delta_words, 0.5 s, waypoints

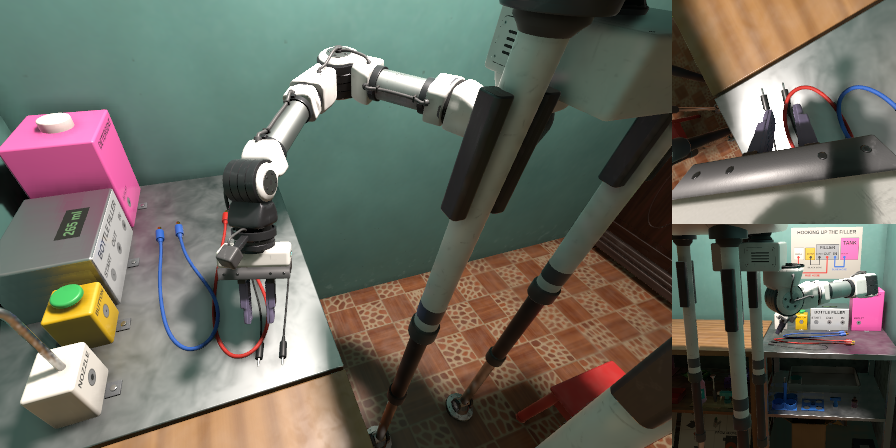R -110 481 322, 4 89 -45, -100 1 -6, 26. Base. Camera 550, 2 65 76, 100 -4 0

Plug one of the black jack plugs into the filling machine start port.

R right 1 down 29 near 47 ccw 2 close 4 B500500500
